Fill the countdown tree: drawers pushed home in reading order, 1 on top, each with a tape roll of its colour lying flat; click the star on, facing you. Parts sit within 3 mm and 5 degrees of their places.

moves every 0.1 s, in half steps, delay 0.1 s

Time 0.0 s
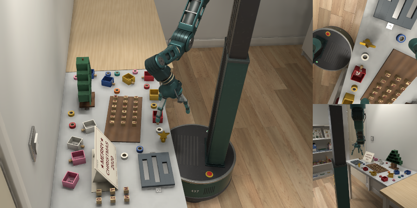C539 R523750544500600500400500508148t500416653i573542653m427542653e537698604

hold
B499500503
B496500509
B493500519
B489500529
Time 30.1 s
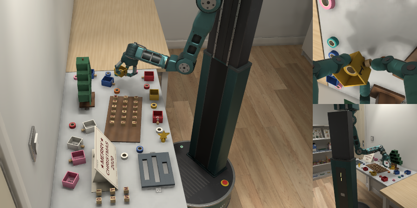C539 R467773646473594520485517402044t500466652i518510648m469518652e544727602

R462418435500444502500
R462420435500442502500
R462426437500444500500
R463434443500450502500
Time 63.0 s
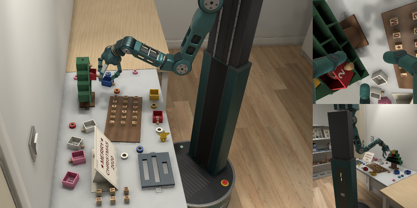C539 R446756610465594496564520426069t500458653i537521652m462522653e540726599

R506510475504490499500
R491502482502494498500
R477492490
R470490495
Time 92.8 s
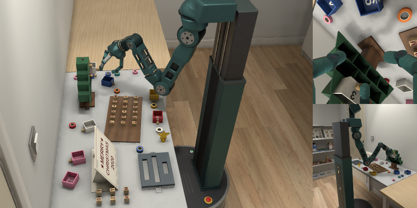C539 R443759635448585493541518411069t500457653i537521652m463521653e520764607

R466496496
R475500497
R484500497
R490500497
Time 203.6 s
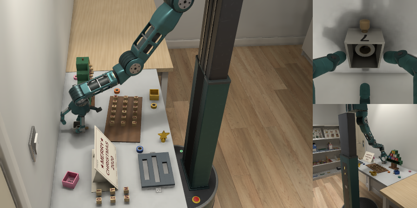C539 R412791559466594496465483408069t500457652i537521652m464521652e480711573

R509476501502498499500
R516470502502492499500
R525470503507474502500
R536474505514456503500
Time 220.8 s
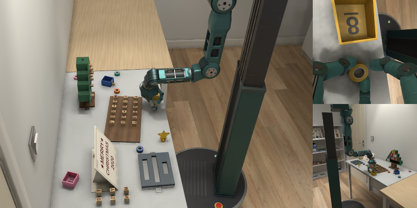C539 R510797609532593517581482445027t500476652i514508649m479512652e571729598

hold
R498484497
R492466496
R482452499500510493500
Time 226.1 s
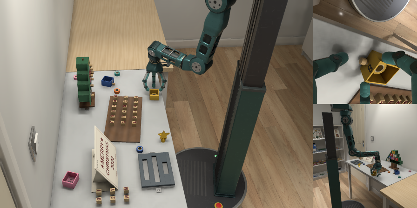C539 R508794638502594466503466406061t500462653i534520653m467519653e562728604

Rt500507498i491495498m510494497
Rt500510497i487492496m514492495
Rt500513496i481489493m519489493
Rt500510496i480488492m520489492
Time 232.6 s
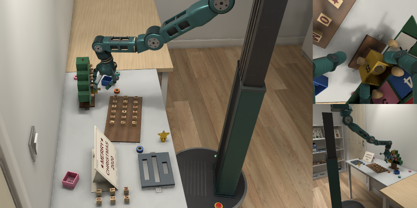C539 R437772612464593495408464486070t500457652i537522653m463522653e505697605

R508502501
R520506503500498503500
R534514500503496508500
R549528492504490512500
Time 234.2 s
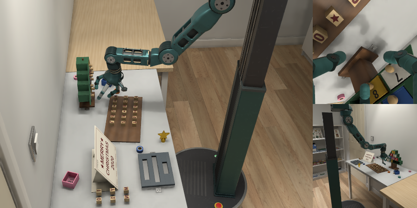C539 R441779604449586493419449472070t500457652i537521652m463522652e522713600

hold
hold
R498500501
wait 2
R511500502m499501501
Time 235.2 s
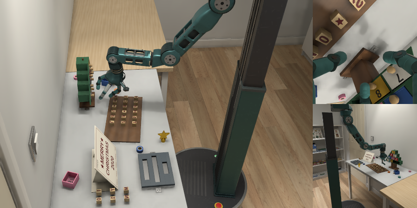C539 R444778604448585492420448470065t500460652i536521652m465520653e526715600

R555496443504434509500t500504500i496498500m505497500
R554498431505424511500i496498500
R549500427507422512500m504498499
R546502424507420512500t500507498i491495497m510494497
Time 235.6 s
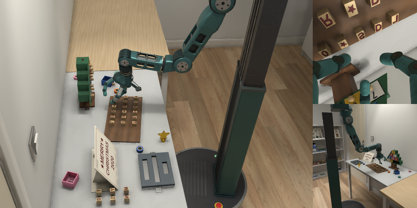C539 R456777592451583472444446437053t500466652i531518652m470517653e540723598

R546502424507420512500t500501500i499499500m502499500
R546502424508422514500t500498501m497502501
R547502421506422515500
R547504421506422515500
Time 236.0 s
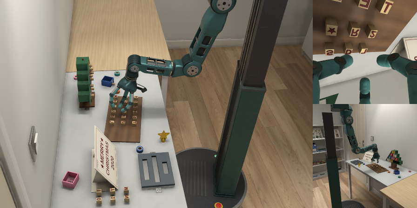C539 R466778575466581452494447415046t500468652i528516652m474515652e550726595

R544504421507422517500
R545506420507422517500
R544508421507422517500
R544510421506422518500
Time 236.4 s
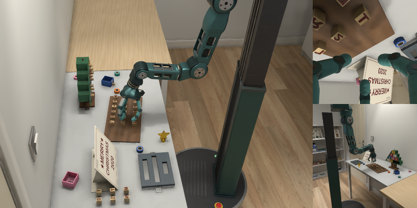C539 R476779558488581443549455425050t500466653i529517652m471517652e556727594

R545512423506424518500
R541516428506430518500
R536516437506440518500
R528516450505454514500
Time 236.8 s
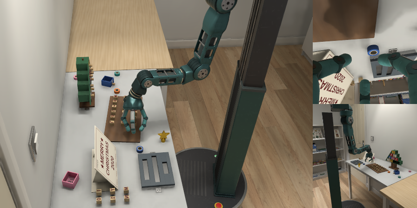C539 R487782541509584447587467462050t500466653i529517652m471517652e557727592

R520518463504468509500
R511520475501484504500
R505522484
R504516492
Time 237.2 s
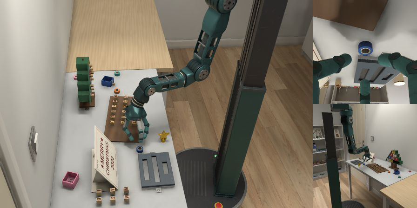C539 R491786532515587453596475485050t500466653i529517652m471517652e557727590

R502506499500500500500
hold
hold
R501514492
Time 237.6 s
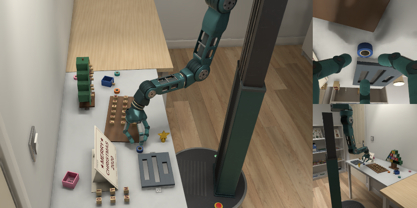C539 R492788531515587453596475485050t500466653i529517652m471517652e557727589

R505528484
R507534482
R507530482t500503500i498499500m502499500
R504524485t500505500i496498500m504498500
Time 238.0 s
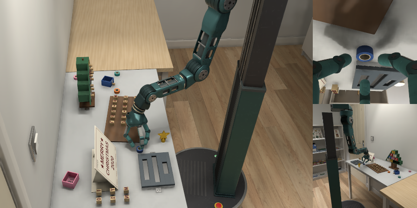C539 R493792529515587452596475485050t500466653i529517652m471517652e556727588

R503518490t500502500i499499500m501499500
R502510496t500504499i495497499m505497499
Rt500501500i499499500m502499500
Rt500503499i498499499m503498499
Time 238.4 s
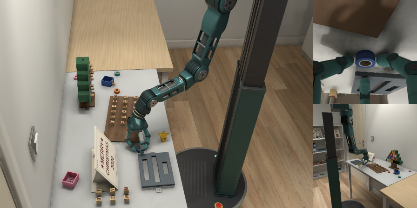C539 R493796527515587452596475485043t500471652i526515652m474515652e555726587

Rt500505498i495497498m505497498
Rt500506498i493496498m507496497
Rt500505499
R500500500t500505499m504498499
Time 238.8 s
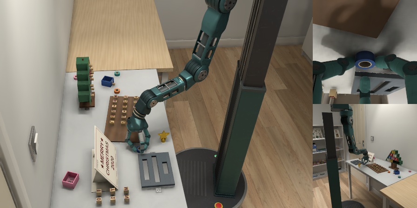C539 R493797527515587452596475485033t500474651i522513651m480512650e555726587

Ri494497498
Rt500505499m502499500
Ri493496498
Rt500506498
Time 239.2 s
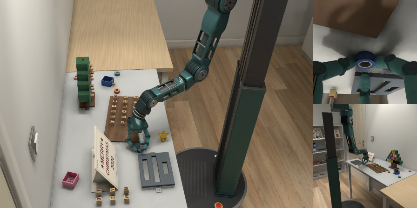C539 R493797527515587452596475485030t500475652i522513651m484509649e555726587

hold
R500498500
R498484504
R495468511500502500500
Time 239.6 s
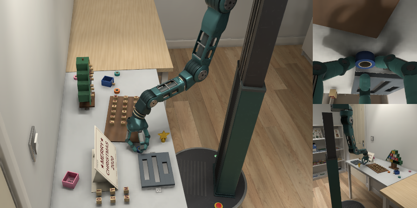C539 R493797527515587452596475485029t500475652i522513652m484509649e555726587

R488458528500508500500
R481454549500514500500
R470454574500522500500
R462460594499530498500
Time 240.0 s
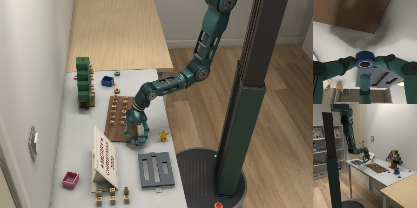C539 R491788532512587452595475480029t500475652i522513652m484509649e557727590

R459468607499534498500
R457474611502536499500
R457480611503536500500
R459484614503536500500
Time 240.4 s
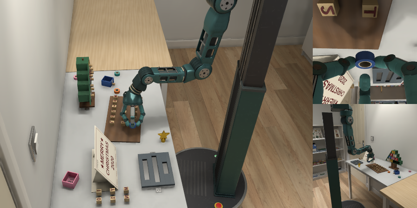C539 R482780554501586449587475458029t500475652i522513652m484509649e560728595

R459486614502536499500
R459488614502538499500
R459490614503538500500
R460492615503536500500
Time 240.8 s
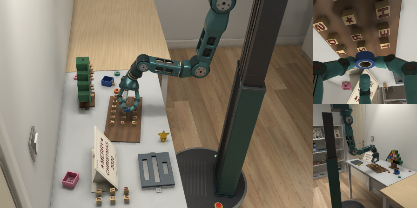C539 R473777579487587451572474436029t500475652i522513652m484509649e559728598

R460492615502536499500
R462492614502536499500
R462494614503536500500
R462494614503534500500
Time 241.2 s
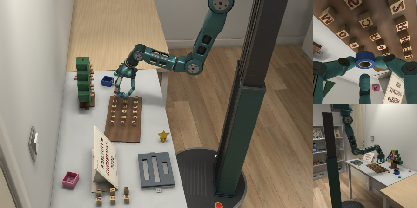C539 R464775604475587457552474419029t500475652i522513652m484509649e552726602

R462494614501534502500
R462494614501534502500
R463496616500536500500
R465496615502536499500
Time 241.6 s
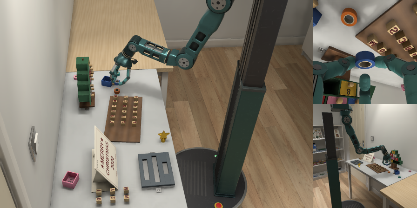C539 R456774629465587465530475408029t500475652i522513652m484509649e543723609

R467500604503532500500
R467504591501528502500
R474508566501520502500
R480512537501512502500
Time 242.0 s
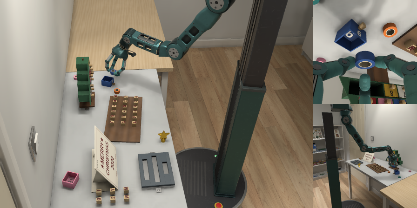C539 R448775652457586474508474404029t500475652i522513652m484509649e532716619

R487516512502506499500
R490516497
R495512494
R498504497
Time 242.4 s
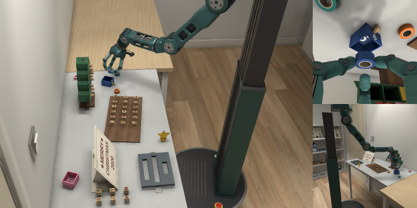C539 R445778656456587476502475403029t500475652i522513652m484509649e528713622

hold
Ri492496497m501500500
R499502498
R492514496
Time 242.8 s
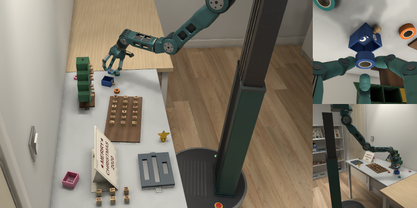C539 R444778656456587477502475403029t500475652i522513652m485509649e527712622

R482526493
R480530493
R482530493
R488526494
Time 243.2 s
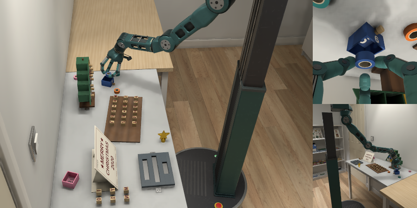C539 R441784655456587477502475403028t500475652i522513652m485509649e523709622

R491518494
hold
Rt500504499i494497498
Rt500501500i498499499
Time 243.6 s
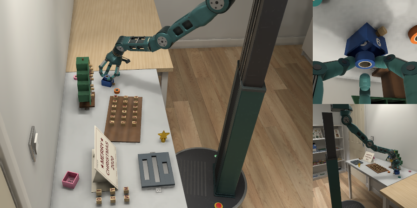C539 R439787654456587477502475403028t500475652i522513652m485509649e519706624

Rt500499500i501500500
Ri501501500m499501500
Rt500499499i502501500m498501500
Rt500498500i502501500m497502500
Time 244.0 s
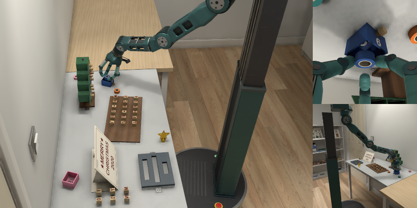C539 R439787654456587477502475403031t500474652i523514652m485509649e519706623

Rt500494500i505503500m492505501
Rm491505502
Rm491505502
Rt500498500m494503502
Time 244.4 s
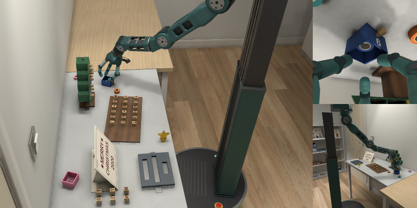C539 R439787654456587477502475403044t500468652i528516652m477514651e519706623

hold
Rm498501501
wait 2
R500492500t500494500i505503500m494504500
R502484499503500500500t500490500i508505500m491505500
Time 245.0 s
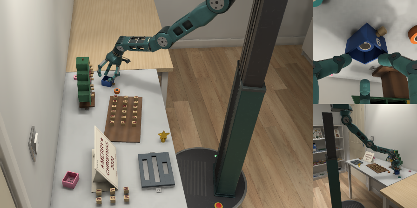C539 R439787654456587477502475403050t500467652i529517652m472516652e519706623

R510482497509496499500
R524486492518490494500
R545494487537484490500
R559504482549478486500
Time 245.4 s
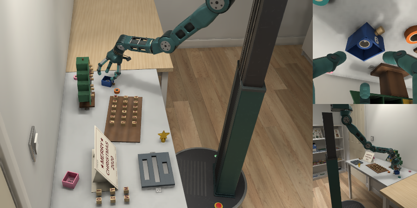C539 R442783653458589481505482402068t500457652i536521652m464521652e524711620

R551526485548480487500
R531546492540484491500
R510548497521490495500
R496536501506496498500t500502500i498499500m502499500
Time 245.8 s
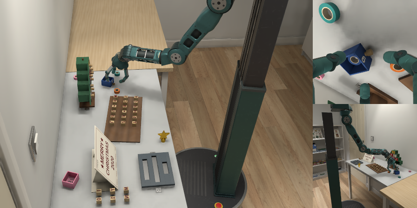C539 R452788651467594507518514403069t500457652i537521652m463521652e534719610

R490524503t500504500i496498500m504498500
R494516502t500507500i494496500m506496500
R497508500t500510500i496498500m504498500
R502502499t500504500i496498500m504497500
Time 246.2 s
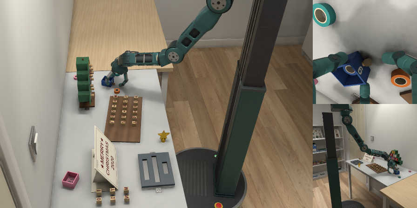C539 R451794652468594509520517403061t500461652i533519652m466519652e531717611

Rt500498500i496498500m501500500
Ri496498500
Rt500505499i497498499m505497499
Rt500511498i493496497m511494497
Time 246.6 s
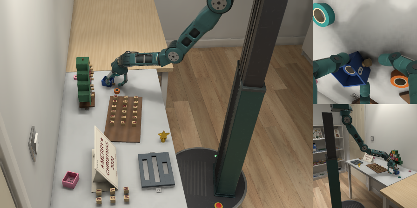C539 R451795652468594509520517403056t500462652i529517652m467519653e531717611

Rt500514497i489493496m515491495
Rt500512497
Rt500512497i494496498m516491495
hold
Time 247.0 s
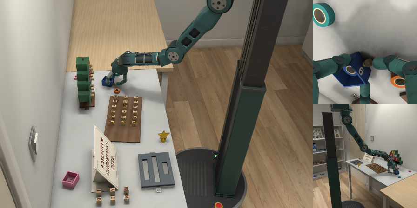C539 R451795652468594509520517403045t500466652i519511649m469518652e531717611

Rm515492495
hold
R500498500
R500488500
R499476498
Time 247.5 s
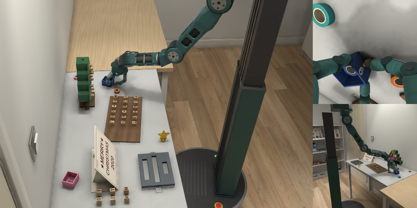C539 R451795652468594509520517403043t500466652i516509648m469518652e531717611

R500460493500498500500
R501448482500492500500
R505442452500478500500
R506444424500466500500
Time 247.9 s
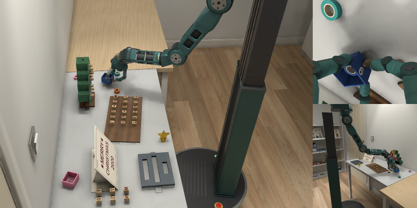C539 R451788651468594509521517404043t500466652i516509648m469518652e535720609

R501450410502458499500
R493458409501458502500
R480470433500470510500m515493495
R472482461497482517500m515493495
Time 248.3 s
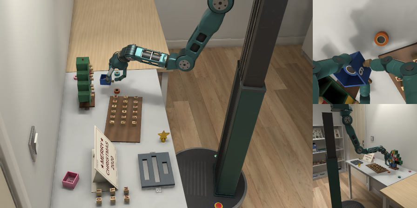C539 R451777634467594502545518412043t500466652i516509648m469518652e544724603

R468490484m515493495
R471496494498498504500m515493495
R482498499m516493495
Rm516493495
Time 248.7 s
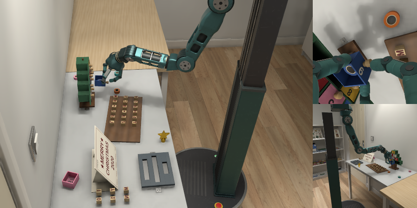C539 R445773626459591497553521418043t500466652i516509648m469518652e543723603

Rm516493495
R500498500m516493495
R500500500500500503500m516493495
R495506496500506510500m516494495
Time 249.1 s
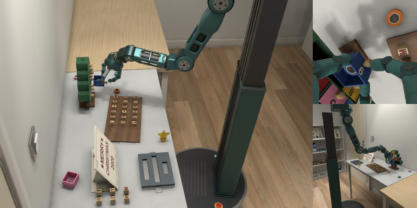C539 R444773626459591496553521418043t500466652i516509648m469518652e542723603

R492510493500512517500m516494495
R491506491501510514500m516494495
R491502494500504507500m516494495
R492502496m516494495
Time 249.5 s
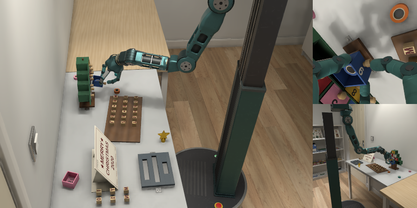C539 R442774625451587499547525415043t500466652i516509648m469518652e544724602

R495506496m516494495
R490500500500494493500m516494495
R485490503501488484500m516494495
R478486507501488482500m516494495
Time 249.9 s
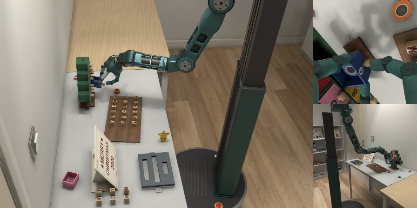C539 R441775625452588498548525416043t500466652i516509648m469518652e542723602

R475488506501488482500m516494495
R475490503501490487500m516494495
R478494501500494493500m516495495
R488496501500498497500m516495495
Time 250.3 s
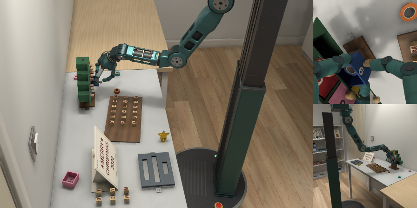C539 R436772626463593495558519420043t500466652i516509648m469518652e533719604

Rm516495495
Rm516495495
Rm516495495
Rt500509497m512496497
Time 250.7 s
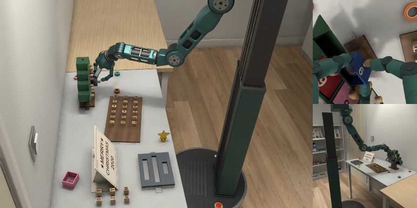C539 R435772626465593495559518421043t500466652i516509648m469518652e530718604

Rt500503499m504499499
Rt500499500m499500500
Rt500499500i501501500
Rt500498500i502501500m499501500
Rt500498500i503502501m499501500
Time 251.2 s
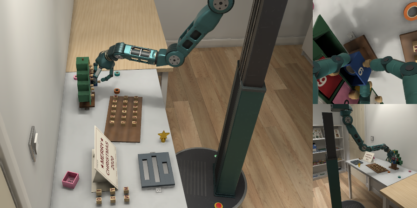C539 R435772626465593495559518421045t500464653i516509648m467519653e531718604

Rt500495500i508505502m496503500
Rt500493500i515509503m494504500
Rt500496500i515509503m496502500
Ri511506502m499501500
